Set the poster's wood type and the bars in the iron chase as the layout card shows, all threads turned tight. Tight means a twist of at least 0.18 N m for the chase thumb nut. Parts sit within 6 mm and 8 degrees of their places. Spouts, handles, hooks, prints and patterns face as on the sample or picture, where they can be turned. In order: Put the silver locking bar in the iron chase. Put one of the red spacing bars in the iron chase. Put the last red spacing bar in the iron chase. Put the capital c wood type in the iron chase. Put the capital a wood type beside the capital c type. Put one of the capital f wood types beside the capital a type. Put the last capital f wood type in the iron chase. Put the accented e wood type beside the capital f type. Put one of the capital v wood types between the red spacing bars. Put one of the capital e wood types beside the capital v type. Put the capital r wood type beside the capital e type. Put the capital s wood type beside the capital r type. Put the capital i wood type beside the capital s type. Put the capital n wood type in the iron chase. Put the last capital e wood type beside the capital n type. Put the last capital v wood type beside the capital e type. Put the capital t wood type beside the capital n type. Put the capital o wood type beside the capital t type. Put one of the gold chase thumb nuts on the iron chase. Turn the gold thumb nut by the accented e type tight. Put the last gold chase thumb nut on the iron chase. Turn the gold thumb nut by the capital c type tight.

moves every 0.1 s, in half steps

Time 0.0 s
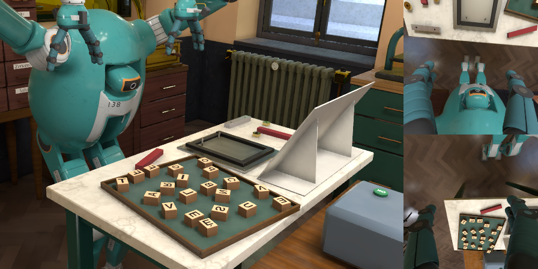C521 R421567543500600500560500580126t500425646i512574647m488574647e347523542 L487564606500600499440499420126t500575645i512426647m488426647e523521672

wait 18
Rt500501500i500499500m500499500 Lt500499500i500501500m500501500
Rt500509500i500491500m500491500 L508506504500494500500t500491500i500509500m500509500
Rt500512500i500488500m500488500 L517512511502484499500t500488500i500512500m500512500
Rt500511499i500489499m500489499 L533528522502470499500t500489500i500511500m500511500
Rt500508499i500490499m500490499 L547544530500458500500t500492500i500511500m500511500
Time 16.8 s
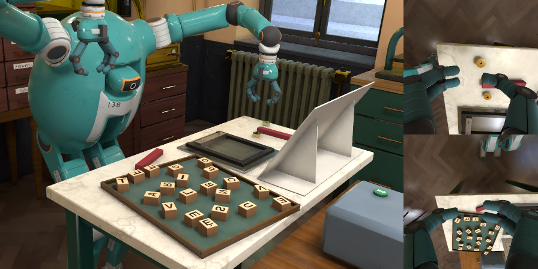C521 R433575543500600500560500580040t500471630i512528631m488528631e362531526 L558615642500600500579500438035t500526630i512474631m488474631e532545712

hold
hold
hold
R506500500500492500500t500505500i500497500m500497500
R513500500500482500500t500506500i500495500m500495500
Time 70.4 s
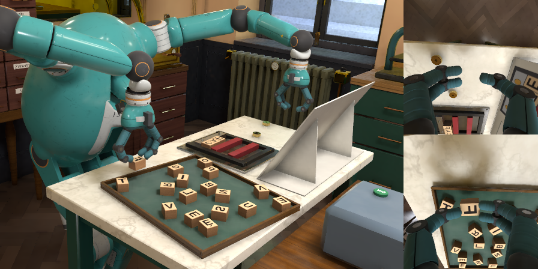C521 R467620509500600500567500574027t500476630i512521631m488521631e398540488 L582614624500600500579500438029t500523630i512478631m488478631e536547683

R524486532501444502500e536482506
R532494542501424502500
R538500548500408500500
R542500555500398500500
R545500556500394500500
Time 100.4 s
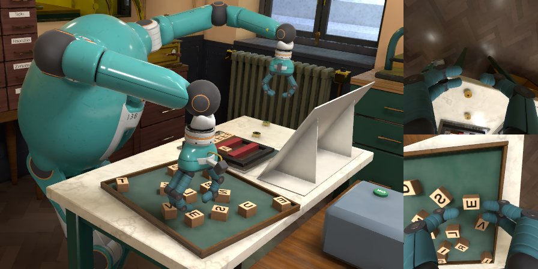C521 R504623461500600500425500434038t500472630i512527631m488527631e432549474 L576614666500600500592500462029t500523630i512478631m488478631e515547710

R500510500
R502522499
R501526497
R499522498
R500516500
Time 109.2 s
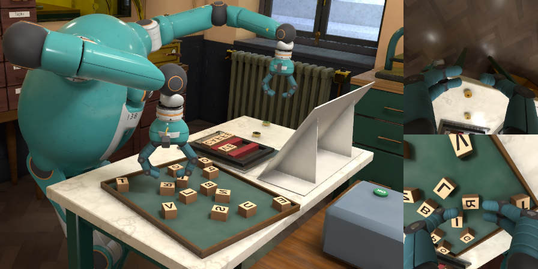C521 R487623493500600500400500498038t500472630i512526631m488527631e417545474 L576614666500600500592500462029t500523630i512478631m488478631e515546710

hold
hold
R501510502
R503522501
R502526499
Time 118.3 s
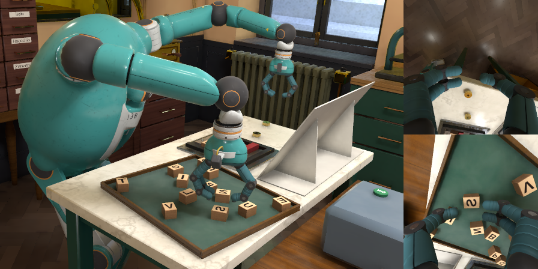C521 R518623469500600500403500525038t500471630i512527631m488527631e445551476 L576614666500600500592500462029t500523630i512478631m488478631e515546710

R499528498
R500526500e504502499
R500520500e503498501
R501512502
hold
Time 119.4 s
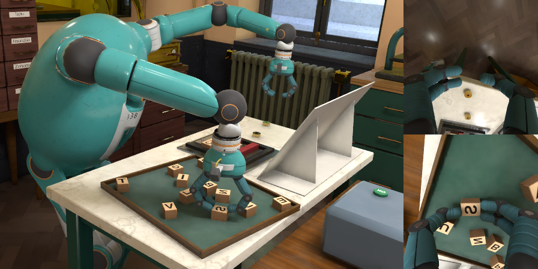C521 R518629468500600500403500525029t500477630i512523631m488523631e446552476 L576614666500600500592500462029t500523630i512478631m488478631e515546710

Rt500497499i500499500m500499499
Rt500501498i500498499m500498499
Rm500498499
R500492500t500504498i500496499m500496499
R500482500t500505498i500496499m500495499
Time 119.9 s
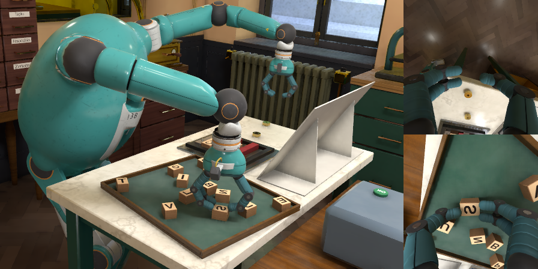C521 R518628468500600500403500525028t500476629i512521630m488521630e446552476 L576614666500600500592500462029t500523630i512478631m488478631e515546710

R500464500i500495499
R498454505t500506498i500495498m500494498
R497458522500502500500t500507497i500494498
R495470546500504500500t500508496m500493497
R495484578500508500500
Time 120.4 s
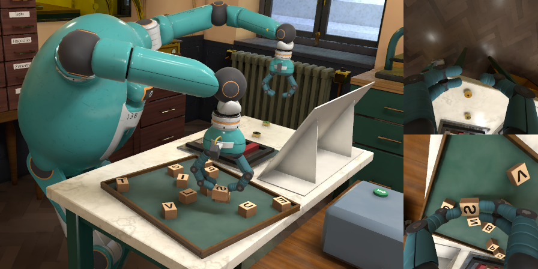C521 R517619474500600500404500526027t500476630i512521631m488520631e444548476 L576614666500600500592500462029t500523630i512478631m488478631e515546710

R496494603500512500500t500509496i500493497m500492497
R497500624500514500500
R501500637500516500500t500510495i500492496m500491496e532490514
R506500640503516501500e550490521
R510500638503516501500e563492529
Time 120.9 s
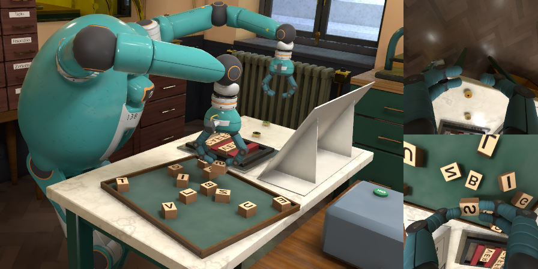C521 R518618511500600500408500540027t500476630i512520631m488520631e450546479 L576614666500600500592500462029t500523630i512478631m488478631e515547710

R518498638500516500500e578490541
R524502636500516500500e585494549
R530500636500516500500e589494560
R535500636502516499500
R540502632502516499500
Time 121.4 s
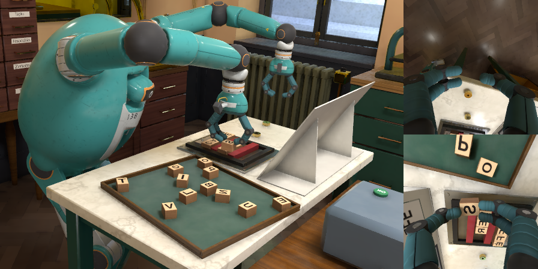C521 R526618548500600500415500553027t500476630i512520631m488520631e473544494 L576614666500600500592500462029t500523630i512478631m488478631e515546710

R543506629500516500500
R543510612500514500500
R539512592502512499500
R528510562502508499500
R517508536e519498536
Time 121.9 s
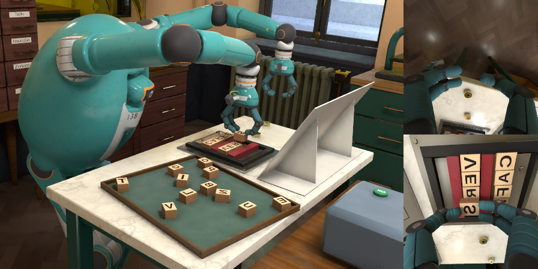C521 R536621573499600500421500562027t500476630i512520631m488520631e490547515 L576614666500600500592500462029t500523630i512478631m488478631e515546710

R507504514499502498500e508496518
hold
R500500500502500499500
hold
R500502500
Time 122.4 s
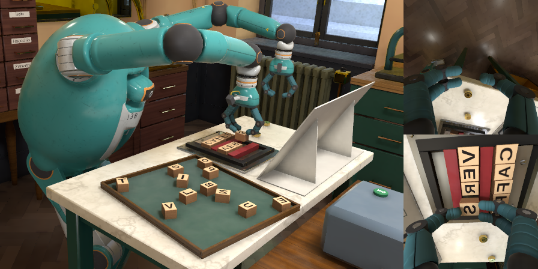C521 R537621574500600500422500562027t500476630i512520631m488520631e491547517 L576614666500600500592500462029t500523630i512478631m488478631e515546710

R501504502
R499508504500498500500
R499510504
R500512500
R499512498
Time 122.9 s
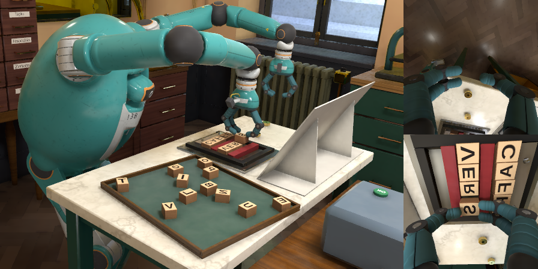C521 R537624575500600500421500561027t500476630i512520631m488520631e492548517 L576614666500600500592500462029t500523630i512478631m488478631e515546710

R499510498
R500508500
R500508500
R500508500
R500508500
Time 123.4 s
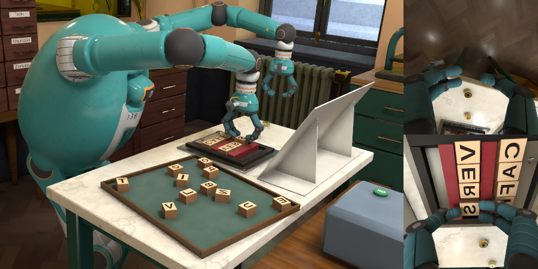C521 R537626575500600500421500561027t500476630i512520631m488520631e492549517 L576614666500600500592500462029t500523630i512478631m488478631e515546710

R500508500
R499510498
R497512499
R497512499
hold
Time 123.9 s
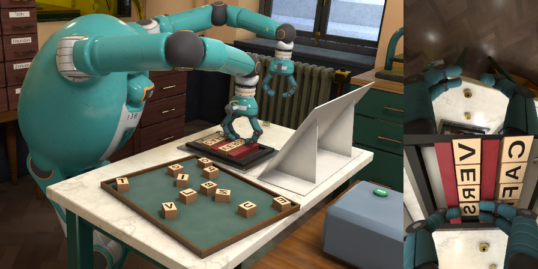C521 R536628575500600500421500561027t500476630i512520630m488520631e492551517 L576614666500600500592500462029t500523630i512478631m488478631e515546710

hold
R499502498t500509496i500494498m500492497
Rt500504498i500497499m500497499
R499500498t500499500i500501500m500501500
R500498500t500498500i500502500m500502500
R500492500t500496500i500504500m500504500
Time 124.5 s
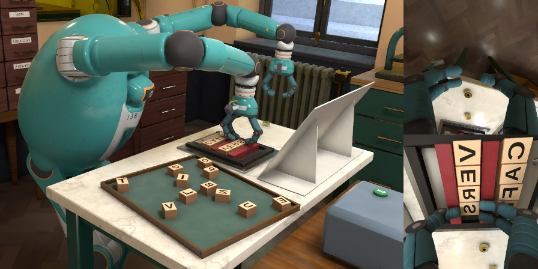C521 R536628574500600500421500561030t500475630i512521630m488521631e492551517 L576614666500600500592500462029t500523630i512478631m488478631e515546710

R500484500t500495500i500506500m500506500
R499466498t500497499
R495452493500502500500t500499499
R486452477500510500500t500501500
R474464456500518500500
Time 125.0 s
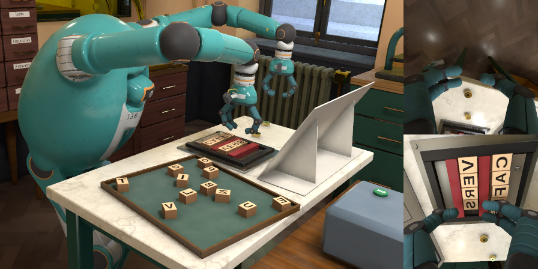C521 R534618571500600500424500565038t500472629i512527630m488526631e490546514 L576614666500600500592500462029t500523630i512478631m488478631e515546710

R460480429500530500500
R446492406500540500500
R434500390501546502500e418482410
R430500383501548502500
R429500381500550500500
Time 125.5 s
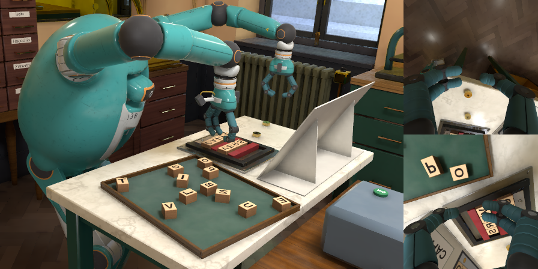C521 R518616543501600501455500590037t500472630i512527630m488526631e470541493 L576614666500600500592500462029t500523630i512478631m488478631e515546710

R429504376500550500500
R430508378501550502500
R431512382501550502500
R440522396499544503500
R451528415498536501500
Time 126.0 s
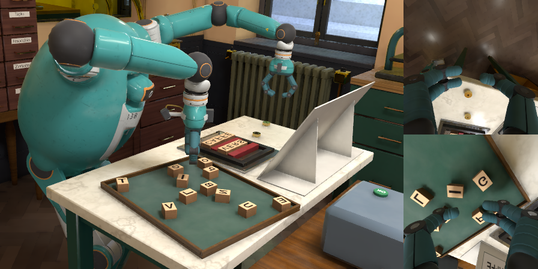C521 R500620512500600500498500600037t500472630i512527630m488526631e439544476 L576614666500600500592500462029t500523630i512478631m488478631e515546710

R468524444500524500500
R480514467500514500500
R492506484
hold
hold
hold
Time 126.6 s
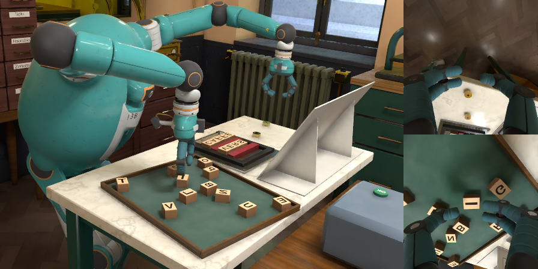C521 R496623506501600500507500600037t500472630i512527630m488526631e430545474 L576614666500600500592500462029t500523630i512478631m488478631e515546710

R501512502500502500500
R501522502e510496503
R499524503e510496503
R501520502500500500500e509502501
R501516502e508508499
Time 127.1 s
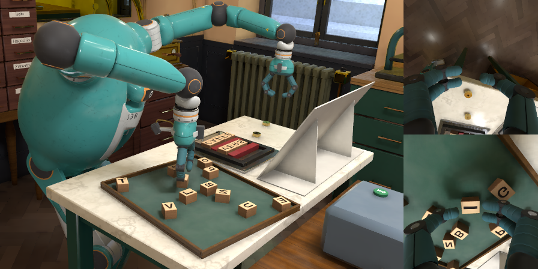C521 R496627506500600500508500600037t500472630i512527630m488526631e432545474 L576614666500600500592500462029t500523630i512478631m488478631e515546710

R500512500e504502501 L500500500
R500506500e502504499
Re500500500
hold
hold
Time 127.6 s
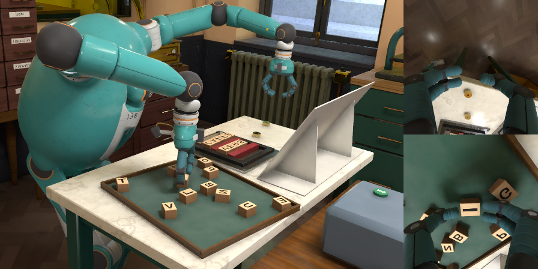C521 R496629506500600500508500600037t500472630i512527630m488526631e433545474 L576614666500600500592500462029t500523630i512478631m488478631e515546710

Rt500505500i500496501m500496500
Rt500506500m500495500
Ri500495500m500495500
Ri500495500m500495500
Rt500497500i500498500m500499500
Rt500501498i500498499m500498499
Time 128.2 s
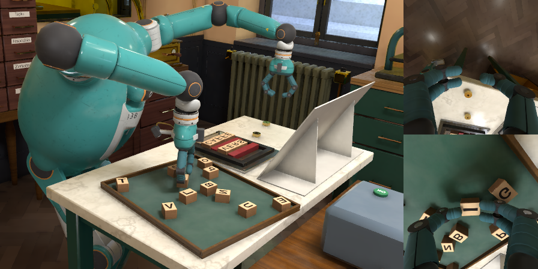C521 R496629506500600500508500600028t500477630i512522631m488522631e433545474 L576614666500600500592500462029t500523630i512478631m488478631e515546710

hold
R500492500t500503499i500497499m500497499
R500482500t500504499m500496499
R500466500i500496499
R501454504500498500500t500505498i500495499m500495499
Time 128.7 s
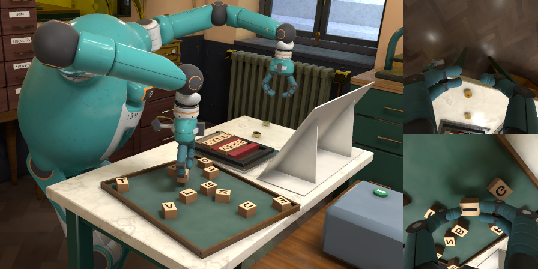C521 R496623506500600500508500600028t500476630i512521631m488521631e432544475 L576614666500600500592500462029t500523630i512478631m488478631e515546710

R510458518500492500500t500506497i500495498m500495498
R521470535500486500500t500507497i500494498m500494498
R537484559498478501500t500508497
R551494580498470501500
R561498597500462500500t500509496i500493497m500493497
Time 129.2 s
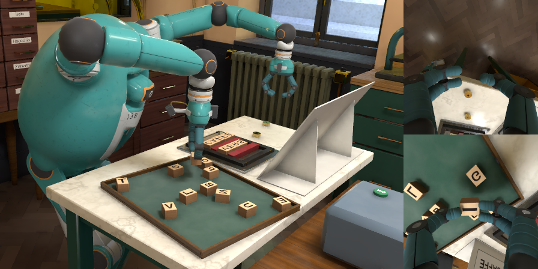C521 R505618521500600500488500599027t500476630i512520631m488520631e443542478 L576614666500600500592500462029t500523630i512478631m488478631e515546710

R565500607500458500500e613494550
R566500610500458500500t500510495i500492497m500492497e613492562
R566498610500458500500
R568498610500458500500
R568502610500456500500
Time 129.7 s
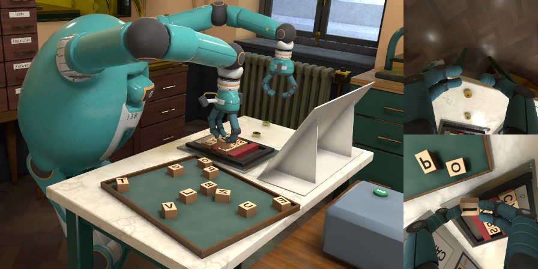C521 R524618552499600500450500587027t500476630i512520631m488520631e473542495 L576614666500600500592500462029t500523630i512478631m488478631e515546710

R567502608502456499500
R565506607501458497500e573510593
R557512597499464498500
R548512578499470498500
R534514554502480499500
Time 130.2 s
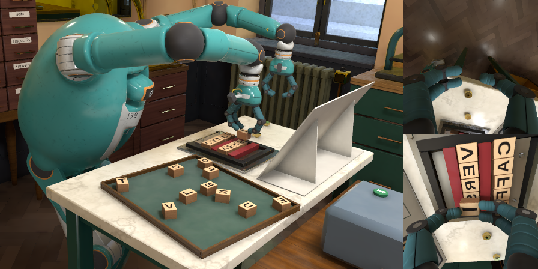C521 R538620575499600499425500567027t500476630i512520631m488520631e492546519 L576614666500600500592500462029t500523630i512478631m488478631e515546710

R519508531502488499500
R509504514
R503500503499498498500
hold
hold
R498500501
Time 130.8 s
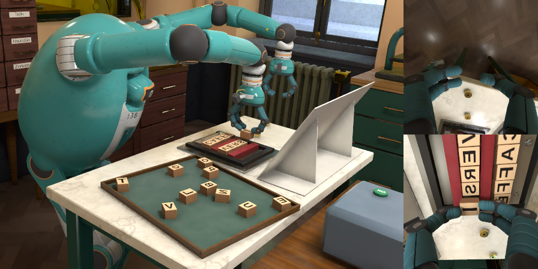C521 R541621579500600500422500562027t500476630i512520631m488520631e494548523 L576614666500600500592500462029t500523630i512478631m488478631e515546710

R497504503
R498506505
R499510503
R498510501
R497512499
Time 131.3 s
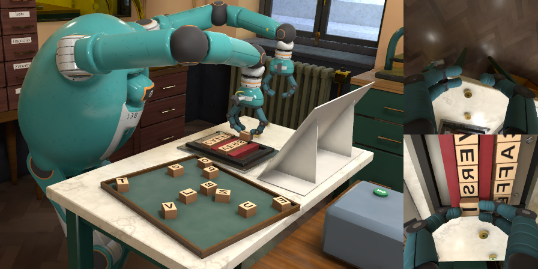C521 R540623580500600500422500562027t500476630i512520631m488520631e495549523 L576614666500600500592500462029t500523630i512478631m488478631e515546710

R497510497
R499510496
R499508498
R499506498
R500506500
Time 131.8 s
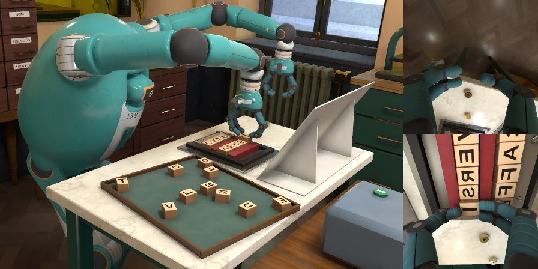C521 R540625579500600500422500562027t500476630i512520631m488520631e495550523 L576614666500600500592500462029t500523630i512478631m488478631e515546710

R500510500
R500512500
R500510500
R500510500
R500508500
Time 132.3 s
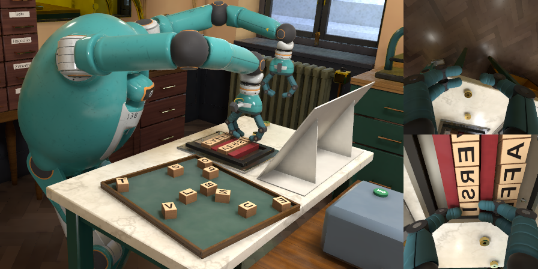C521 R540628579500600500422500562027t500476630i512520631m488520631e495551523 L576614666500600500592500462029t500523630i512478631m488478631e515546710

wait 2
Rm500492496
Rt500505498i500496499m500496499
Rt500499500i500501500m500501500
R500498500t500498500i500502500m500502500
R500496500t500497500i500503500
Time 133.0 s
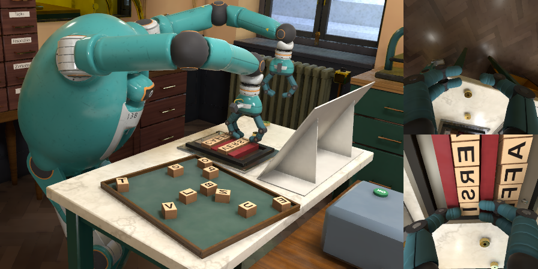C521 R540628579500600500422500562029t500475630i512521631m488521631e495552523 L576614666500600500592500462029t500523630i512478631m488478631e515546710

R500492500t500499500m500503500
R500484500t500501500m500502500
R499466498500498500500
R497452491500492500500t500501499i500500499m500500499
R492452471500480500500
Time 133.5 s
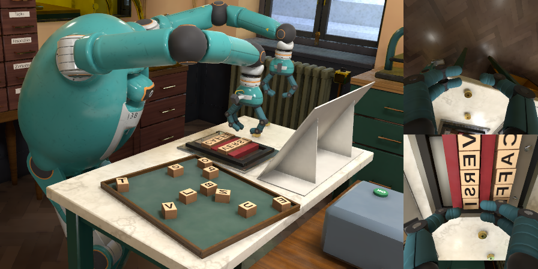C521 R540620578500600500419500559031t500475630i512523631m488523631e494548521 L576614666500600500592500462029t500523630i512478631m488478631e515546710

R488462447501466502500
R484478417501446502500
R478492395500428500500
R474498378500418500500
R472500370501412502500e429502412
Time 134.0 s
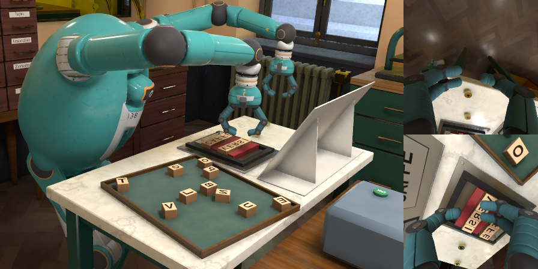C521 R534616551500600500400500503031t500476629i512523630m488523630e482547502 L576614666500600500592500462029t500523630i512478631m488478631e515546710

R471502368501410502500
R473500368498408501500
R474500369498410501500
R474502369500410500500
R474506369500410500500
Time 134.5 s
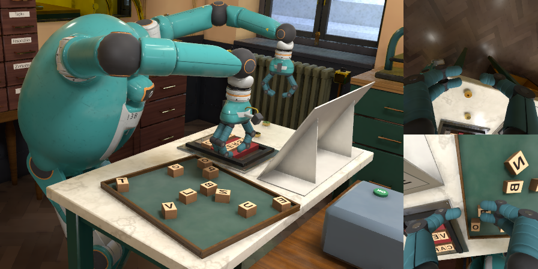C521 R526616515500600501432501427031t500476629i512523630m488523630e461549484 L576614666500600500592500462029t500523630i512478631m488478631e515546710

R474512371500410500500e432502464
R478520389498422501500
R481526409498436501500
R487524439500454500500
R493516462499472498500
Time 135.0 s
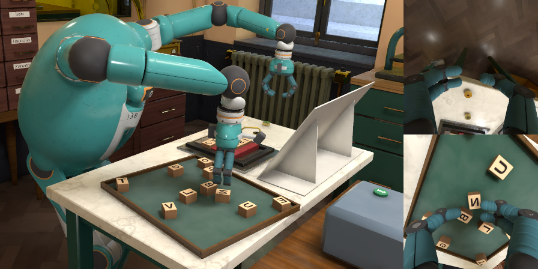C521 R520622490500600501484501401031t500476629i512523630m488523630e448551477 L576614666500600500592500462029t500523630i512478631m488478631e515546710

R498508482499486498500
R500502494500496500500
hold
R501500502
hold
hold
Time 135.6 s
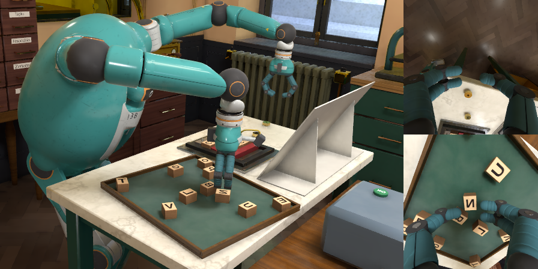C521 R520622489500600500487500401031t500476629i512523630m488523630e447552477 L576614666500600500592500462029t500523630i512478631m488478631e515546710

R501512502
R501524502
R501528502
R501524502
R501518502500498500500
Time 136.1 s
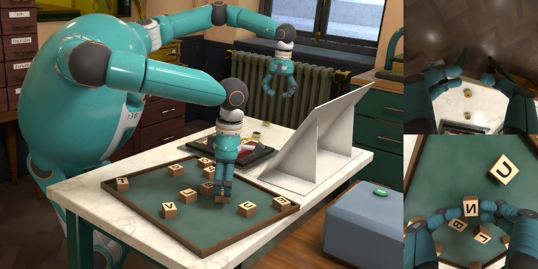C521 R520628489500600500487500401031t500476629i512523630m488523630e448553477 L576614666500600500592500462029t500523630i512478631m488478631e515546710

R500512500
hold
R500502500
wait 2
Rt500505500i500495500m500495500
hold
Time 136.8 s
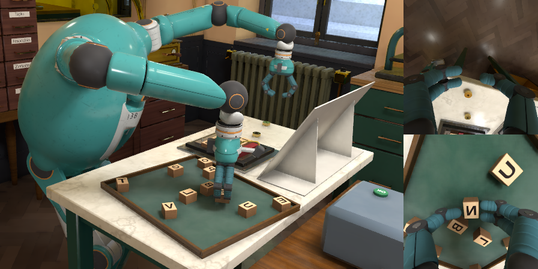C521 R520629489500600500488500401030t500476629i512523630m488523630e449554477 L576614666500600500592500462029t500523630i512478631m488478631e515546710

Ri500495500
Rt500503500i500495500m500495500
Ri500495500m500495500
Rt500499500i500499500m500499500
Rt500502498i500498499m500499499
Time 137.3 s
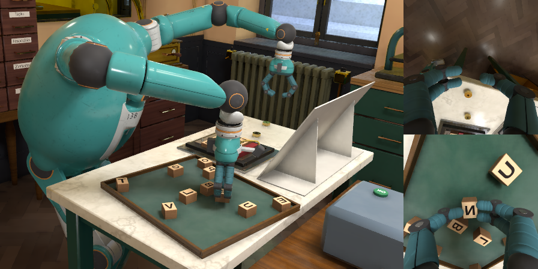C521 R520629489500600500488500401021t500479630i512517631m488517631e448554477 L576614666500600500592500462029t500523630i512478631m488478631e515546710

Rt500503497i500498498
R500496500t500504498i500497499m500497499
R500488500t500505498i500496499
R500474500m500496499
R499458503t500506498i500495498
